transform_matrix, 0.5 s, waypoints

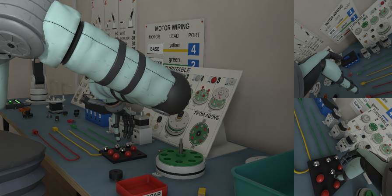R 493 -39 61, 0 0 -100, 99 16 0, 32, tips 12 17 105, 20 62 105, 5 62 106. L 479 293 365, -1 0 -100, -100 0 1, 81, tips 13 10 103, 18 -89 104, 3 -90 105. Base. Camera -202 -724 339, 76 64 -16, 64 -76 0
right matrix: -0.157 0.988 0.002 0.493 0.988 0.157 -0.001 -0.039 -0.001 0.002 -1.000 0.061; gripper: 0.032; thumb: 0.012 0.017 0.105; index: 0.020 0.062 0.105; middle: 0.005 0.062 0.106
left matrix: 0.001 -1.000 -0.005 0.479 -1.000 -0.001 -0.002 0.293 0.002 0.005 -1.000 0.365; gripper: 0.081; thumb: 0.013 0.010 0.103; index: 0.018 -0.089 0.104; middle: 0.003 -0.090 0.105
base: 0.000 0.000 0.000

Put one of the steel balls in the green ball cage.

right matrix: -0.157 0.988 0.002 0.491 0.988 0.157 -0.001 -0.039 -0.001 0.002 -1.000 0.024; gripper: 0.015; thumb: 0.013 0.027 0.105; index: 0.020 0.053 0.105; middle: 0.005 0.052 0.106
left matrix: 0.001 -1.000 -0.006 0.479 -1.000 -0.001 -0.003 0.293 0.002 0.006 -1.000 0.364
